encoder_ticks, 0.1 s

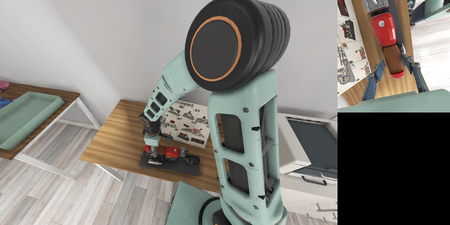R joints -45 29 17 124 -18 29 152, 229 338 171, 0 0 -100, -97 -23 0, 64. Torso joints 451. Base. Camera -8 165 804, 60 25 -76, 38 -92 0
1538,2383,2241,3462,1848,2373,3780,64,451,0,0,2048

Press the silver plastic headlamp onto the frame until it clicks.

1538,2383,2241,3462,1848,2372,3780,64,451,0,0,2048
